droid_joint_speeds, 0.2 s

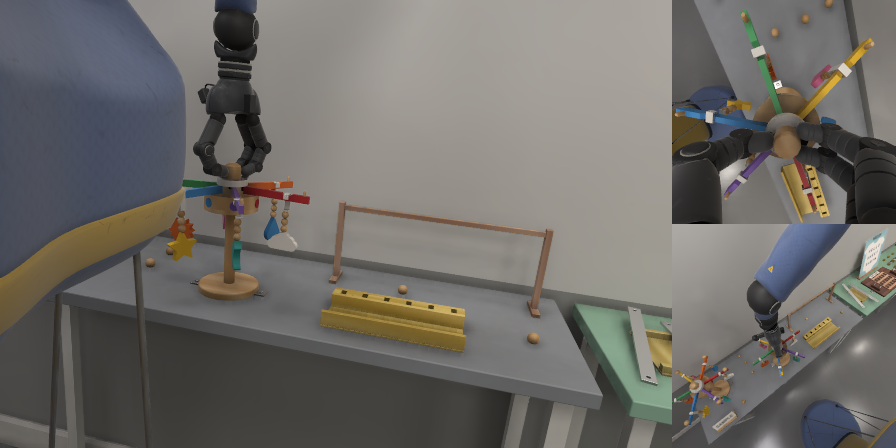R joints 120 12 -131 115 -47 13 -151, 656 7 233, 0 1 -100, 93 -38 0, 23, tips 0 -22 159, 15 23 160, -15 24 160. Torso joints 780. Base. Camera -210 -390 404, 94 20 -26, 23 -97 9

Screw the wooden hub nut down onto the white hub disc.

[-0.08, 0.06, 0.11, -0.01, -0.14, -0.03, 0.71, 0.95, 0.000, 0.013, -0.011, 0.000, -0.025, -0.009, 0.000, -0.027, -0.007, 0.002, 0.000, 0.000, 0.00]
